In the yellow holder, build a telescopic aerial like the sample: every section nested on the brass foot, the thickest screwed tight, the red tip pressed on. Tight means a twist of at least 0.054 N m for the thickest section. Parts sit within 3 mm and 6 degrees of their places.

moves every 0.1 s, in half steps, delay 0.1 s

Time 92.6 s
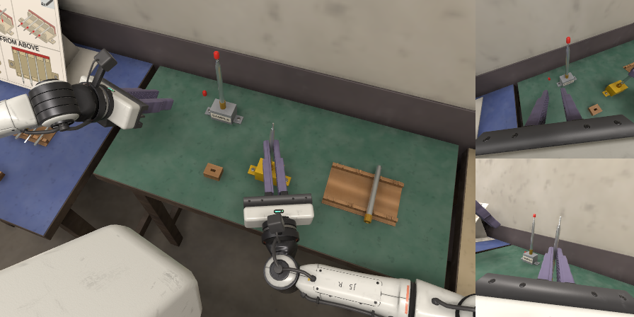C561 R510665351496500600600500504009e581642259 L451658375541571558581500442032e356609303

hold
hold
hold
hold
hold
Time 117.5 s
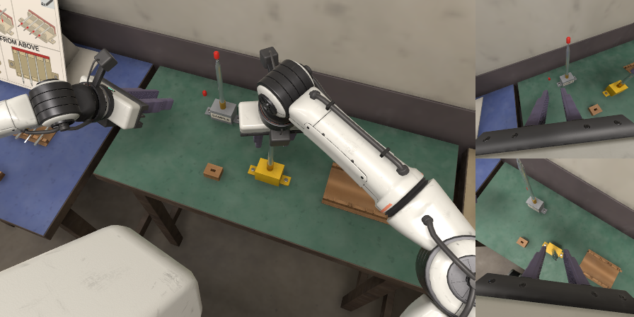C561 R510661349499597525600500505045e556604272 L451658376541571558581500442032e356609303

R498492496474502499500
R500492498480500499500
R500494498484500498500
R500496498490500498500
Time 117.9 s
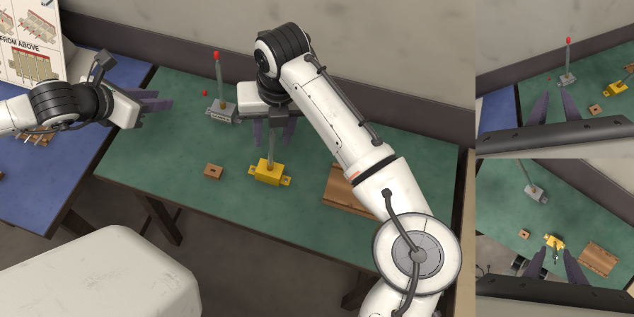C561 R510659348500600506600500505045e544605278 L451658376541571558581500442032e356609303

R500498498494498498495
R500500500498490500500
R500500500500478500500
R502500500500458500500
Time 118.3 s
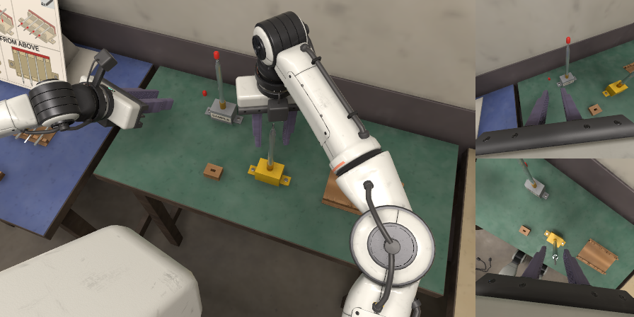C561 R510658348500600500600500509045e539606280 L451658375541571558581500442032e356609303

R500500500500440500495
R500500500500424500495e500500500
R500500500500412500495
R500500502502408500500
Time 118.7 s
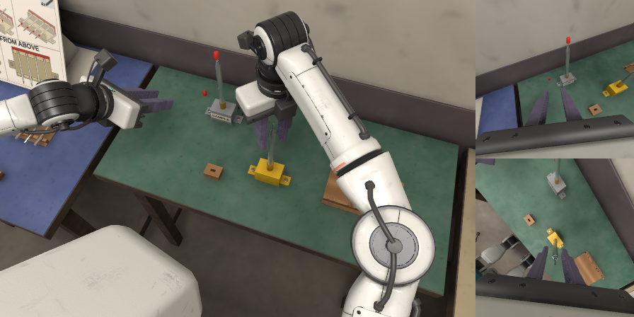C561 R510658347500600500586500550035e540607281 L451658376541571558581500442032e356609303

R500502502500408500500
R500500500500410500500e498502500
R498500498500410500500
R500498500500408500500
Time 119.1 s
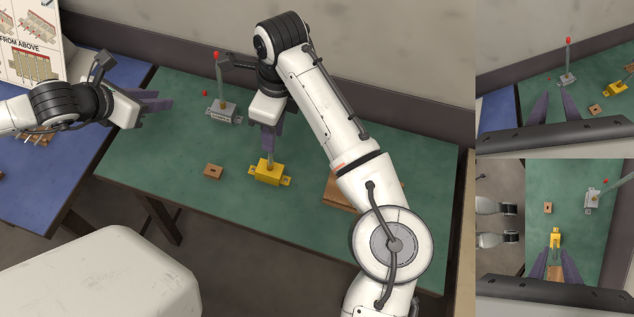C561 R510659348500600500533500594032e540608281 L451658376541571558581500442032e356609303

R500500502500408500500
R500502502502408500500e502500502
R500500500502408500500
R500498500500408500500
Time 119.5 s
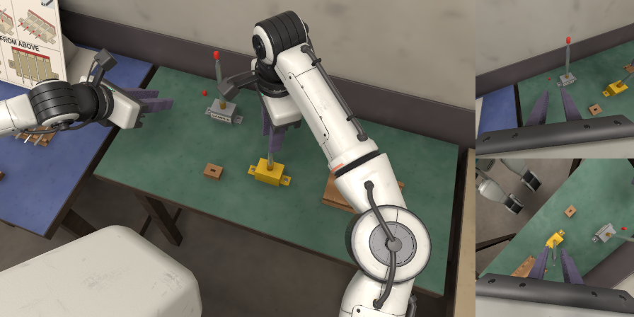C561 R510659348500600500463500593032e540609282 L451658376541571558581500442032e356609303

R500500500500408500500
R500500500500408500500e500502500
R502500500500410500500
R500500500500418500500
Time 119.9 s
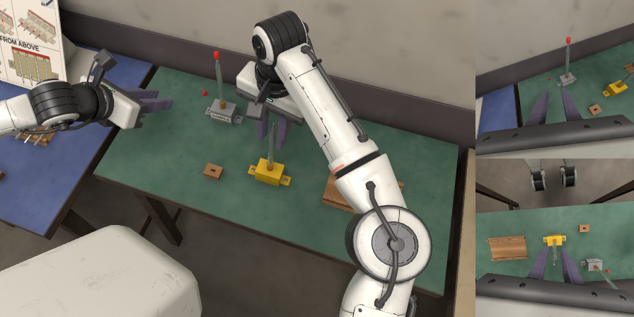C561 R510658348500600500412500547032e540610282 L451658375541571558581500442032e356609303

R500502500500430500500
R500500502500452500500
R500500500500472500500
R500500500500486500500
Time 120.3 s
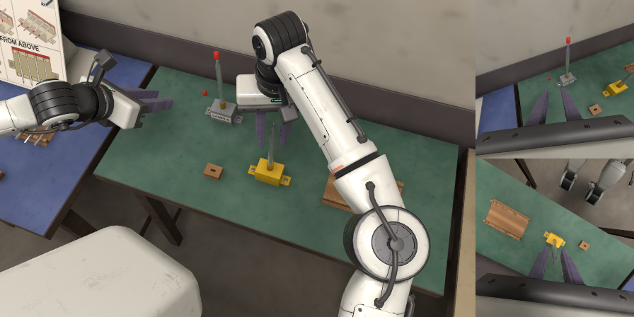C561 R510658348500600500400500496032e540611282 L451658376541571558581500442032e356609303

hold
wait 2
R500500500500500500497
hold
hold
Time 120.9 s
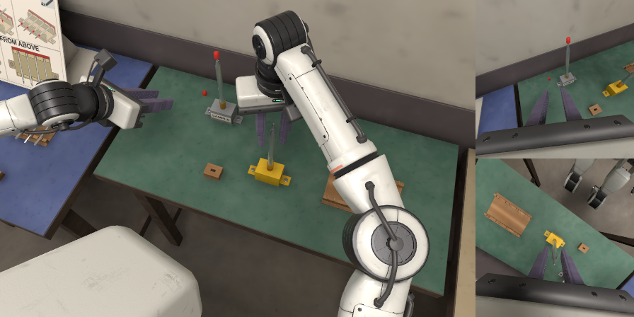C561 R510658348500600500401500490032e540611282 L451658376541571558581500442032e356609303

hold
R500500500500500500497
hold
R500500500500500500497
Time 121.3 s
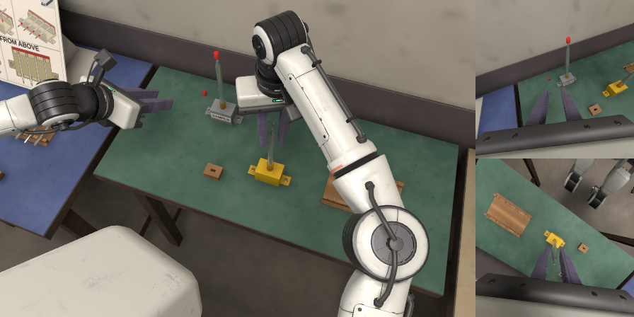C561 R510658348500600499401500490026e540611282 L451658376541571558581500442032e356609303

hold
R500500500500500500497
hold
R500500500500500500497
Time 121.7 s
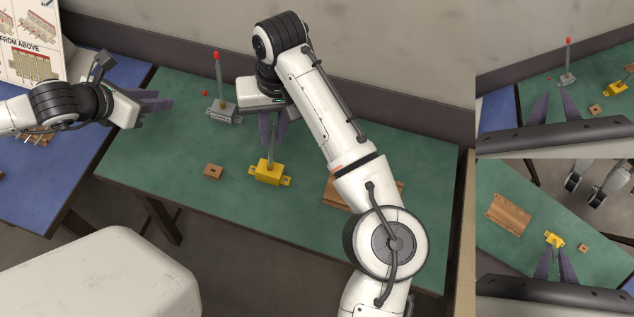C561 R510658348500600499401500490020e540611282 L451658376541571558581500442032e356609303

hold
R500500500500500500497
hold
R500500500500500500497
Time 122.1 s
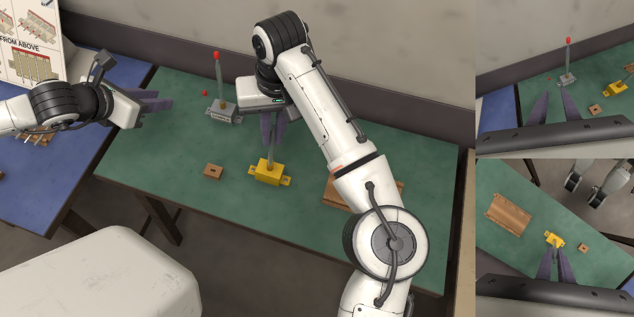C561 R510658348500600499401500490014e540611282 L451658376541571558581500442032e356609303

hold
R500500500500500500497
hold
R500500500500506500500
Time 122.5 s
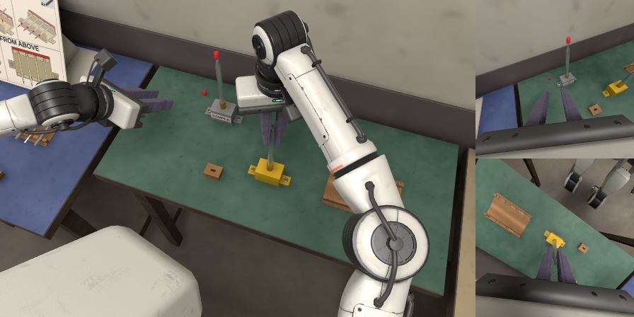C561 R510658348500600500401500490013e540611282 L451658376541571558581500442032e356609303

R500500498500514500500e504492496
R500502498500530500500
R500502500500552500500
R500502500500570500500
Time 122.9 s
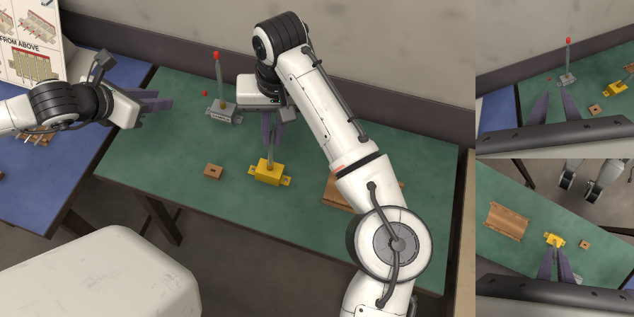C561 R510658348500600500400500508013e540610282 L451658375541571558581500442032e356609303

R500500500500582500500
R500500500500588500500e498492496
R500500500500590500500
R500500500500590500500
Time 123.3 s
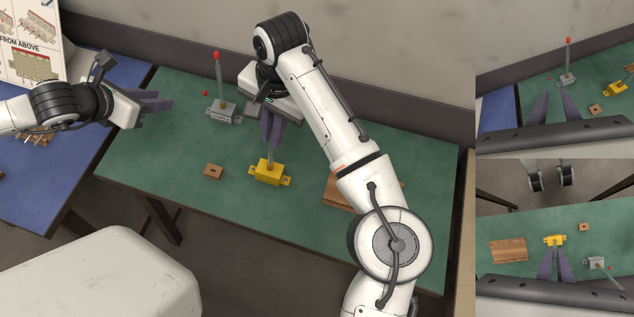C561 R510658348499600500425499566013e540610282 L451658375541571558581500442032e356609303

R500500502500590500500
R500500500500590500500e498492500
R500500500500590500500
R500502500500590500500
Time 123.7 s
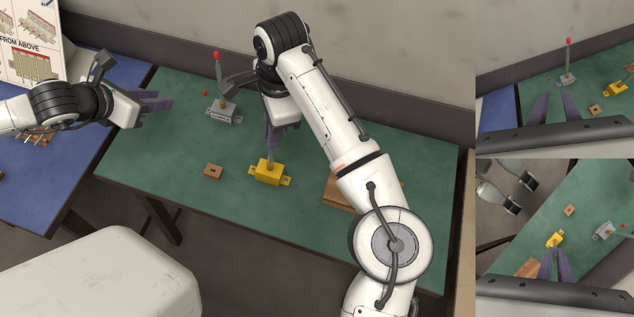C561 R510658348500600501484499599013e540609281 L451658376541571558581500442032e356609303

R500502500500590500500e498494500
R498502500498590500500
R498502500498590500500
R500502500500590500500e498492498
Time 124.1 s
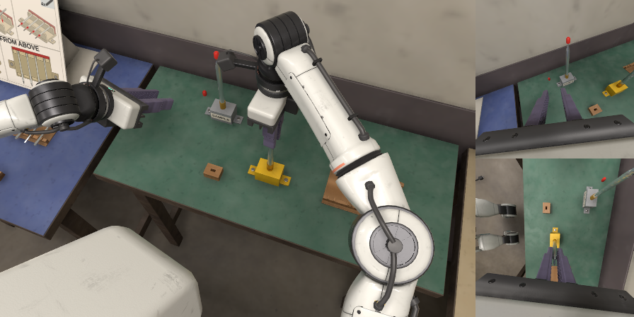C561 R510658348500600500551500586013e540608281 L451658375541571558581500442032e356609303

R500502498500590500500
R500502500500590500500
R500502500498590500500
R500502500498592500500e494492498
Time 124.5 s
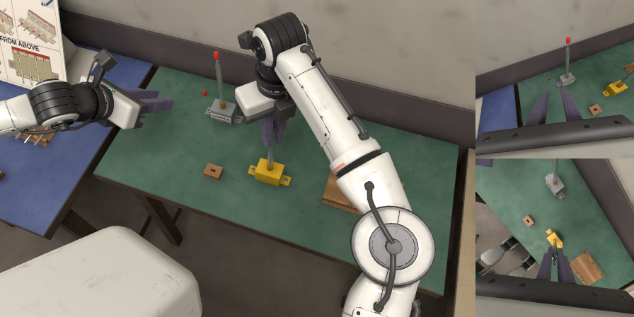C561 R510659348500600501594499533013e540607280 L451658375541571558581500442032e356609303

R500502498500592500500
R500502498500590500500
R502502500500590502500
R502502502500590500500e496490496
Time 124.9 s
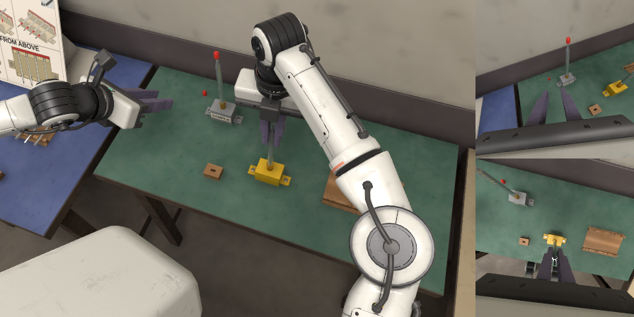C561 R510659348501600500593499464013e539605280 L451658375541571558581500442032e356609303

R502502502500590500500
R500502502500590500500
R500502502500590500500
R500502500500590500500e494490496
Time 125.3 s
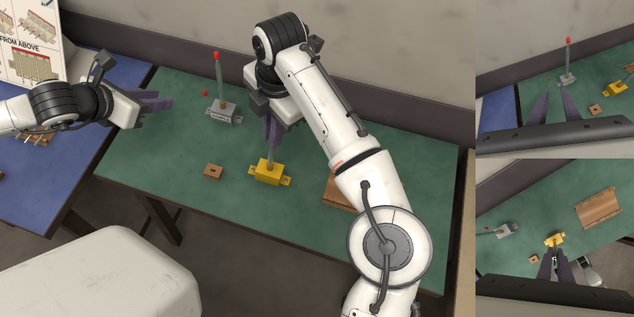C561 R510659348500600500549500413012e539604280 L451658375541571558581500442032e356609303

R500502500500590500500
R500502500500590500500
R500502500500590500500
R500502500500586500500e498490496
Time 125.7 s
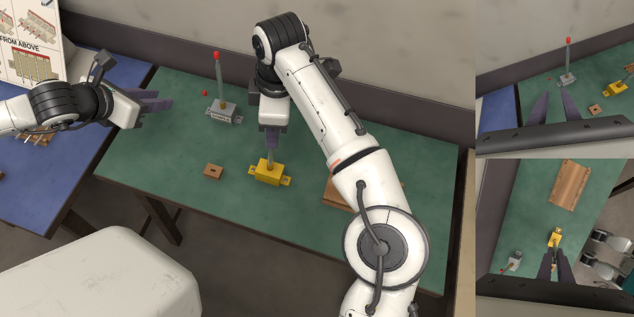C561 R510659348500600500481500402012e537602279 L451658375541571558581500442032e356609303

R500502500500576500500
R500502500500558500500
R500502500500538500500
R500502500500522500500
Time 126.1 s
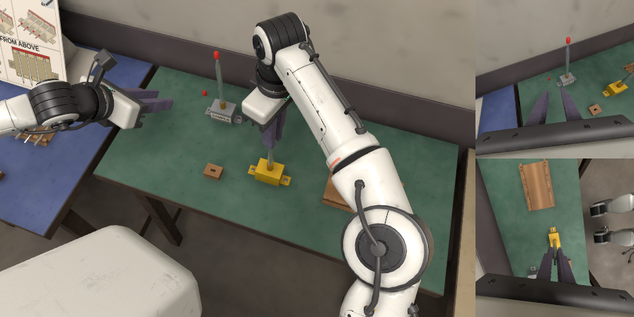C561 R510659348500600500435500424012e537601278 L451658375541571558581500442032e356609303

hold
hold
R500502500500498500514
hold
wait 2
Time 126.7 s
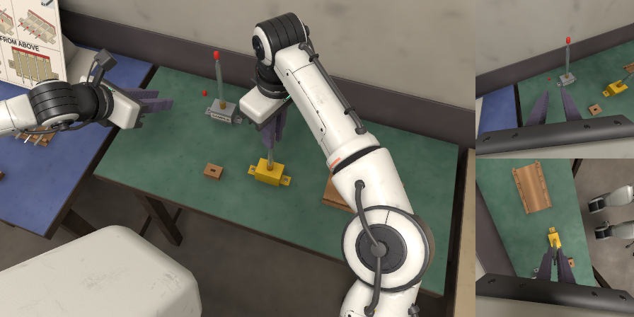C561 R510659348500600500430500429012e537600278 L451658375541571558581500442032e356609303

hold
hold
R500500500500498500500
R500500500500486500500
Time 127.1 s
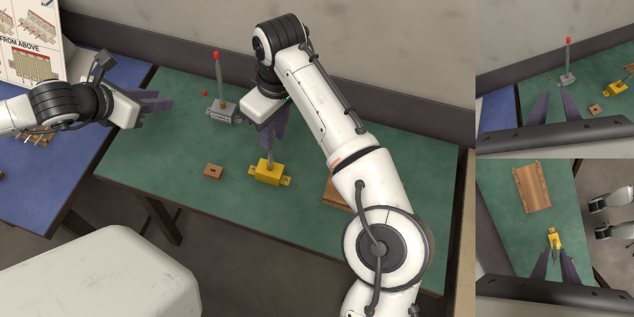C561 R510659348500600500430500428026e537601278 L451658376541571558581500442032e356609303

R500500500500468500500
R502500500500440500500e500502500
R502500500500414500500
R500500500500404500500
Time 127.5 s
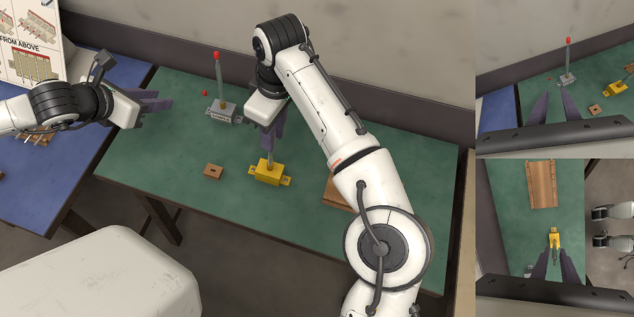C561 R510659348500600500451500413026e538601278 L451658375541571558581500442032e356609303

R500500500500402500500
R500500500500402500500e502504502
R498500498500402500500
R498498500500400500500
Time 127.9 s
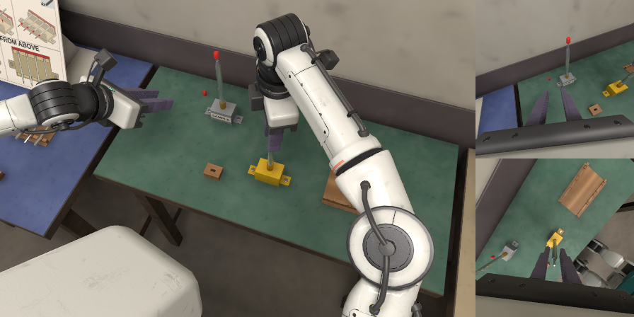C561 R510659348500600500524500403026e539603279 L451658376541571558581500442032e356609303

R500500500500400500500
R500500500500402500500e500504502
R500500500500402498500
R500500500500402498500
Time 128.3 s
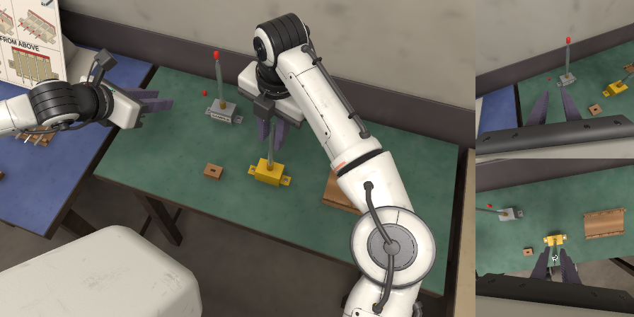C561 R510659348500600500585500447026e539605280 L451658376541571558581500442032e356609303

R500502500500402500500
R502500502500402500500e500502502
R500500500500402500500
R498500500500402500500
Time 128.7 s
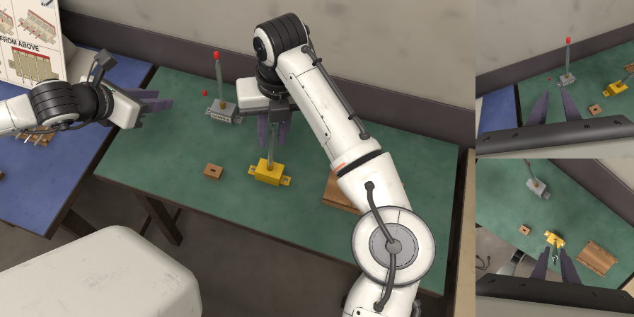C561 R510659348500600500598500520026e540606280 L451658376541571558581500442032e356609303

R502500500500400500500
R502498500500400500500e500502500
R500500498500402500500
R498500498500402500500
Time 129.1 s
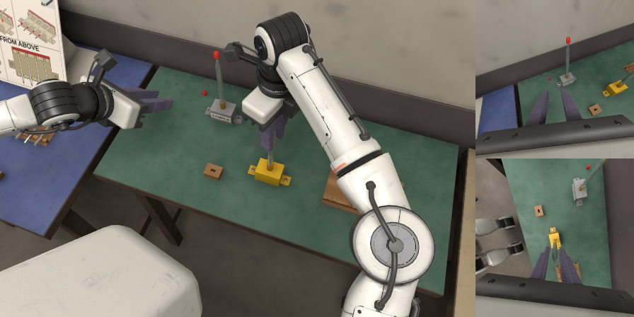C561 R510659348500600500557500582026e540608281 L451658376541571558581500442032e356609303

R500500500500402500500
R500500502502402500500e502500500
R500500500502402500500
R500498500500402500500
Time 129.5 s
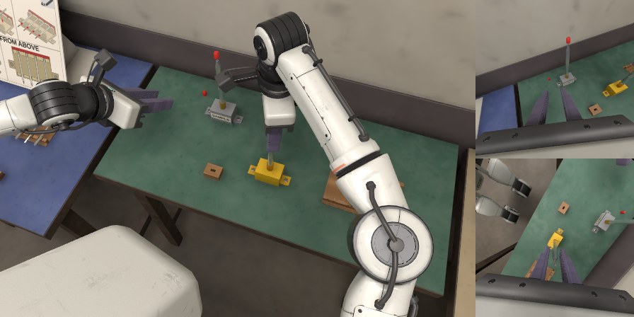C561 R510659348499600500485500599026e540609281 L451658376541571558581500442032e356609303

R500500500500402500500
R500502500500400500500e500502500
R500502500500400500500
R500500500500402500500
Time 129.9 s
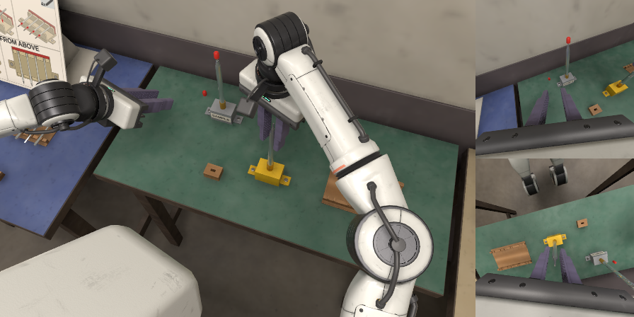C561 R510659348499600500421500561026e540610282 L451658375541571558581500442032e356609303

R500500500500406500500
R500500500502430500500
R498500500500458500500e500496498
R500500500500480500500
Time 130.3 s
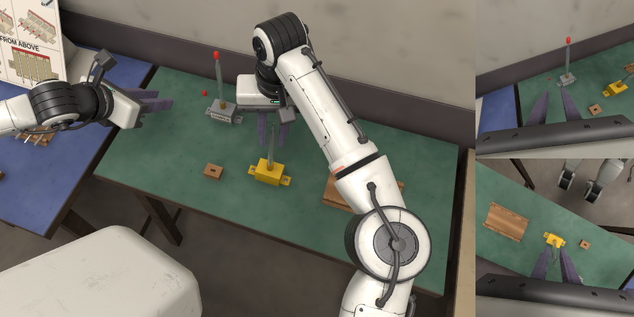C561 R510659348500600500400500499026e541612282 L451658376541571558581500442032e356609303

hold
hold
R500500500500500500497
hold
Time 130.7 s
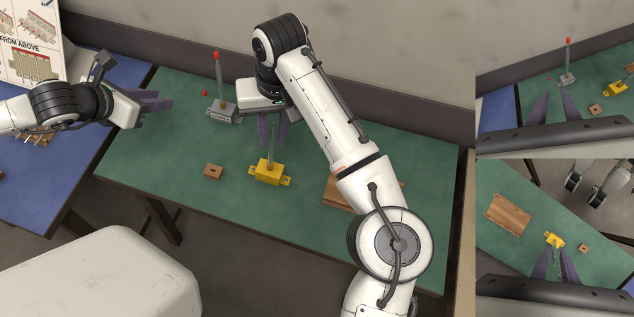C561 R510659348500600500401500490026e541611282 L451658376541571558581500442032e356609303

hold
R500500500500500500497
hold
R500500500500500500497
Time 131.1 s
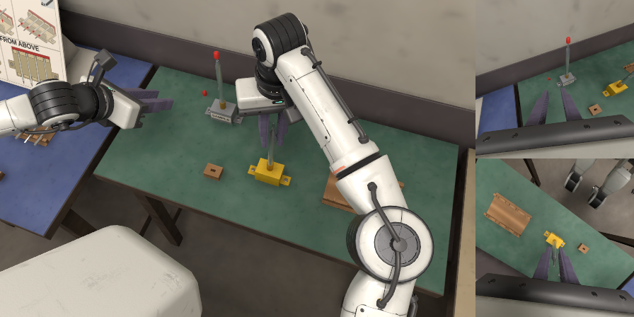C561 R510659348500600500401500489020e541611282 L451658375541571558581500442032e356609303

hold
R500500500500500500497
hold
R500500500500500500497
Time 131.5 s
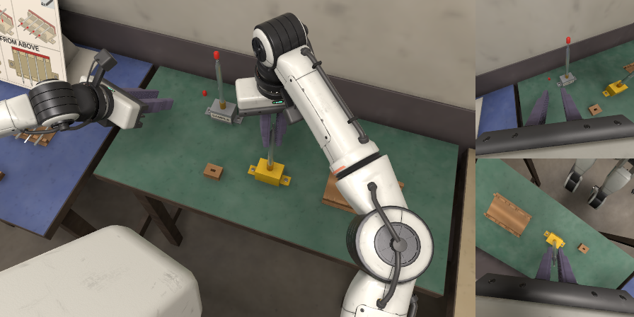C561 R510659348500600500401500489014e541611282 L451658376541571558581500442032e356609303

hold
R500500500500502500497
hold
R500500500500500500500
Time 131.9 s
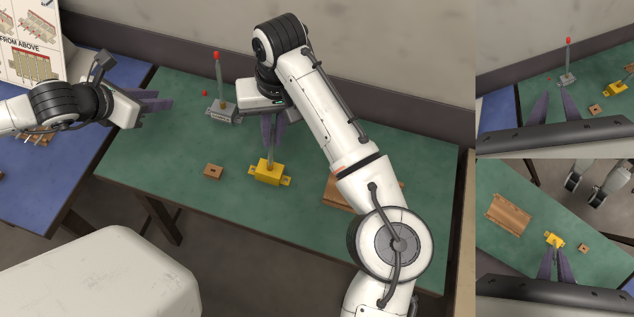C561 R510659348500600500400500490012e541611282 L451658376541571558581500442032e356609303

R500500500500500500500
R500500502500508500500
R500500502500522500500
R500500500500542500500
R500500500500560500500
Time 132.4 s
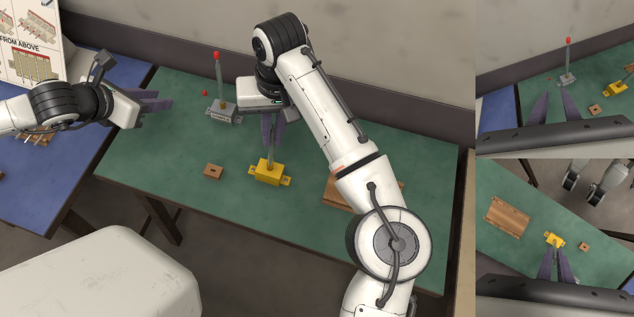C561 R510659348500600500400500498012e540611282 L451658376541571558581500442032e356609303

R500500500500576500500
R500500500500586500500e500492496
R500500500500590500500
R502500500500590500500
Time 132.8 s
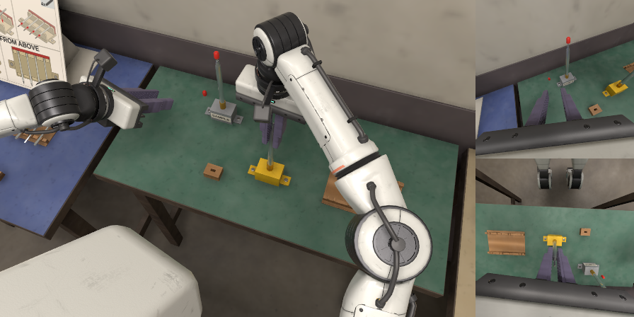C561 R510659348500600500414500551012e540610282 L451658376541571558581500442032e356609303

R502500500500590500500
R502500500500590500500e500490496
R500500500500590498500
R500500500500590498500
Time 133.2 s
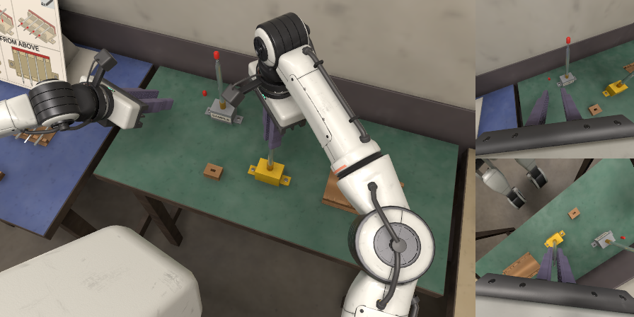C561 R510659348499600500467499594012e541609281 L451658376541571558581500442032e356609303

R500500500500590500500
R500500500500592500500e498492498
R500500500500592500500
R500500500500590500500
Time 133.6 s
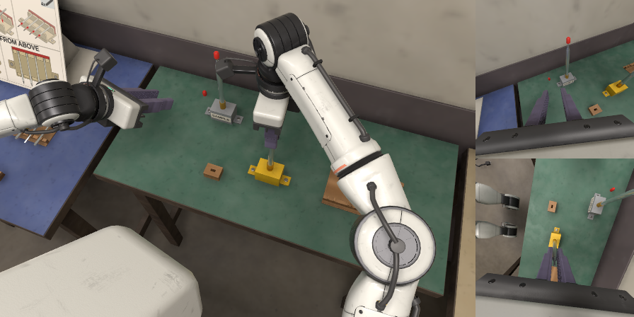C561 R510659348500600501536499593012e540608281 L451658376541571558581500442032e356609303

R500500500500590500500
R500500500500590500500e496492498
R500500498500590500500
R498502498500590500500
